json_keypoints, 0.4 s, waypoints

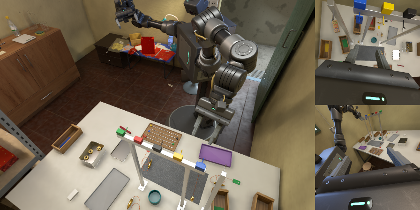R 470 -142 476, -11 97 -23, 99 8 -13, 110. L 350 749 424, 45 33 -83, 65 -76 5, 50. Base. Camera 561 1056 945, -14 -68 -72, -97 25 -5
{"right": {"points": [483.2, -258.3, 503.5, 405.9, -147.5, 484.6, 534.4, -136.9, 467.9]}, "left": {"points": [295.6, 708.8, 523.1, 372.6, 722.1, 425.6, 327.2, 775.0, 421.9]}, "base": [0.0, 0.0, 0.000]}

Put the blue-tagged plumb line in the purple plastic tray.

{"right": {"points": [483.5, -258.4, 503.4, 406.1, -147.7, 484.5, 534.6, -137.0, 467.7]}, "left": {"points": [317.2, 759.3, 525.2, 383.3, 781.6, 421.5, 330.6, 827.5, 421.3]}, "base": [0.2, 0.0, 0.000]}
